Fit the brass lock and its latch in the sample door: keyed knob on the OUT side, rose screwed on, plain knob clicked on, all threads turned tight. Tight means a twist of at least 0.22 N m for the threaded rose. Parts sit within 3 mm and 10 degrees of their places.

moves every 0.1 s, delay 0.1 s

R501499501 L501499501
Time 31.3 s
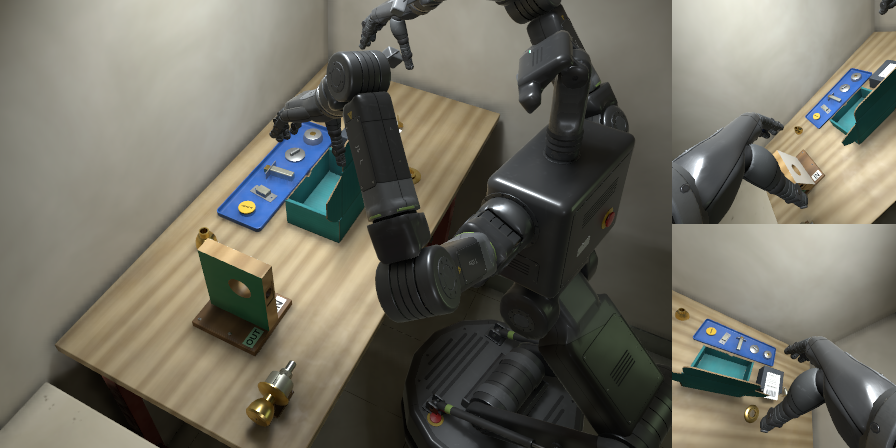C548 R527679528500600500426500568096t515488623i521606624m504606625r487607622l472604602e603662556 L492678455500600500574500432096t515512623i521394624m504394625r487393622l472396602e529677379

Rm500498500
Ri498500500m500481499r500489501l500498501
Ri496500500m500456485r500458494l502476507
Ri495500500m502444462r502436467l506446496
Rm502458456r503448447l507438468
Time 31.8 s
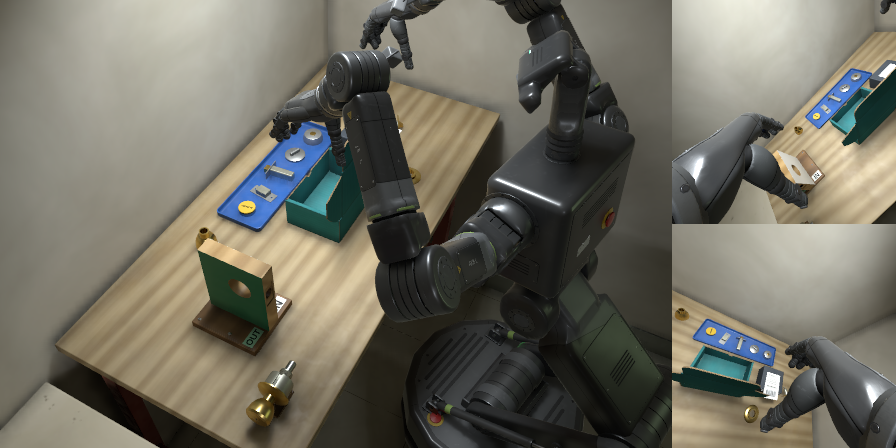C548 R527679528500600500426500568081t515488623i517606624m504562610r488564614l474578609e603662556 L492678455500600500574500432096t515512623i521394624m504394625r487393622l472396602e529677379

Ri498500500m502482468r502476456l504462454
Rm501496486l502488462
Rm500499494l500500484
Ri500499500m500500496r500501495l501500494
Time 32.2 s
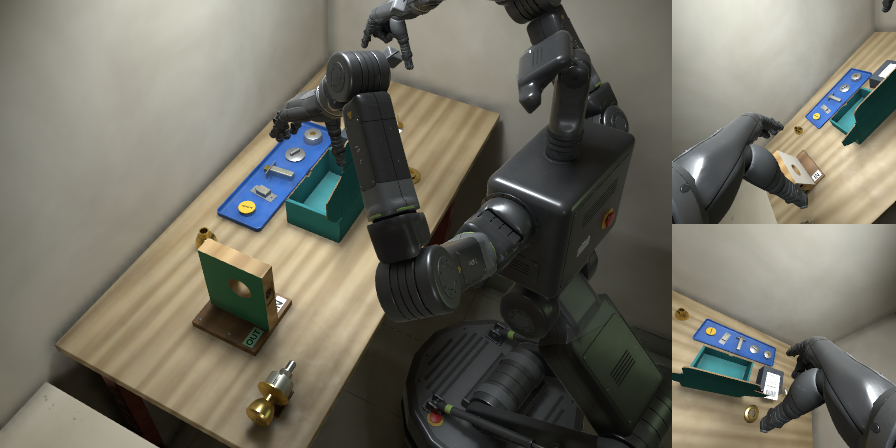C548 R527679528500600500426500568072t515488623i516605624m506544578r490540570l479539562e603662556 L492678455500600500574500432096t515512623i521394624m504394625r487393622l472396602e529677379

R502501504500501500500t500506501i499494501m500500497
R503503510500503500500t500511501i499489501e508495501
R505508520500506500500t500512501i500485501r500500499e512496506
R507514530500509500500t500513500i500486500e512500512
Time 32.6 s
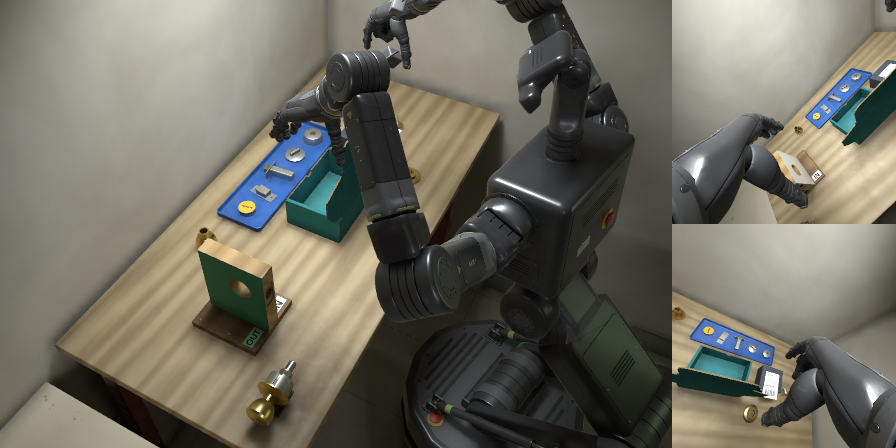C548 R527681531500600500429500571056t515498624i515594625m506544575r490540566l479539559e606661557 L491678455500600500574500432096t515512623i521394624m504394625r487393622l472396602e529677379

R508522540500513499500t500513500i500487500
R509529548500516499500t500513500i500490500
R509536551500517499500t500506500i500494500
R510539549500516499500t500505500i500497500
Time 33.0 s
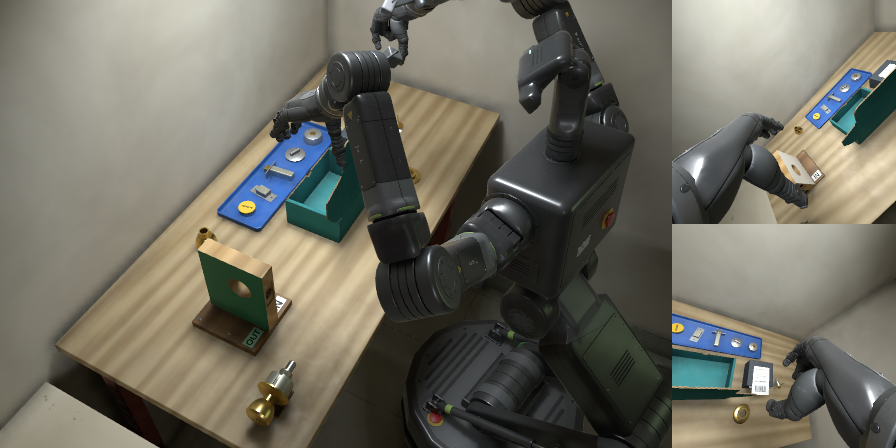C548 R530692549501600500444501583035t515512624i515580625m506544575r490540566l479539559e610665566 L492678455500600500574500432096t515512623i521394624m504394625r487393622l472396602e529677380

R509542546500515498500t500503500
R509544544501515498500t500503500i500499500
R508545542501514499500t500510499i501488499m500500498r500500498l500500499
R508547541501514499500t500501500i500499500m500500499r500500499l500500501
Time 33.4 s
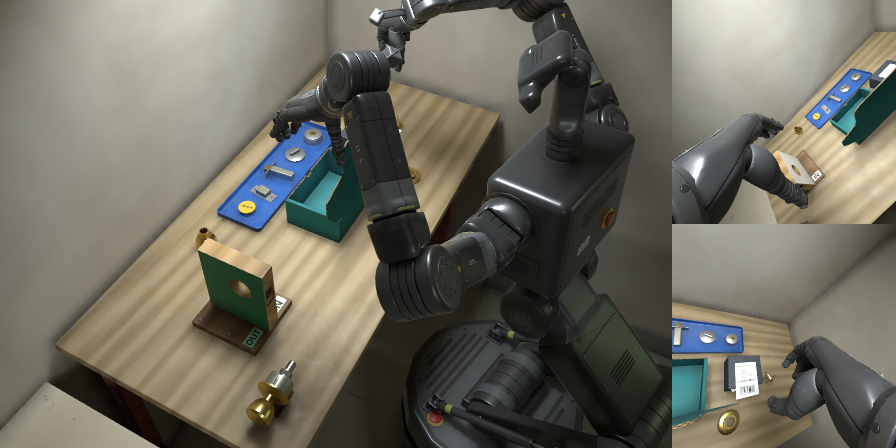C548 R534709566503600500462501593029t515516624i515576625m506544574r490540566l479539559e613673575 L491678455500600500574500432096t515512623i521394624m504394625r487393622l472396602e529677379

R508549540501513499500i500502500l500500501
R509551538501513499500m500500501r500500501
R508550536501512499500
R508552535500512499500e501521513
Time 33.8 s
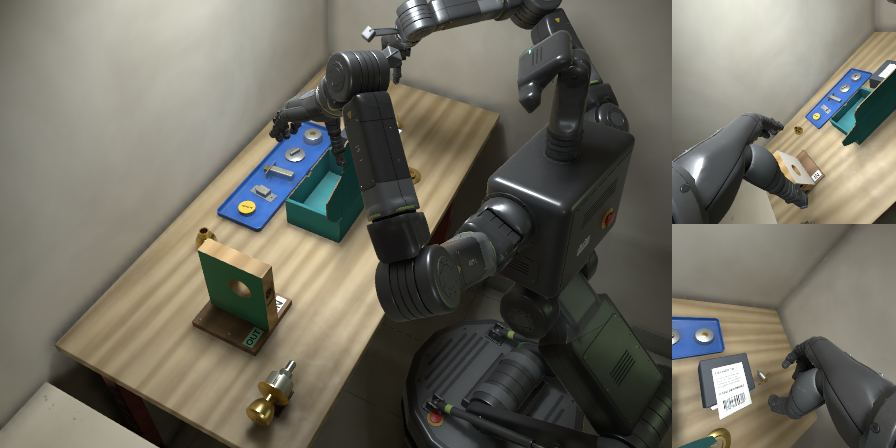C548 R536729581505600500479501598030t515516624i515578625m506544574r490540566l479539560e615682583 L491678455500600500574500432096t515512623i521394624m504394625r487393622l472396602e529677379

R507553533500511499500
R507553531501511500500
R507554529501511500500
R507554527501510500500
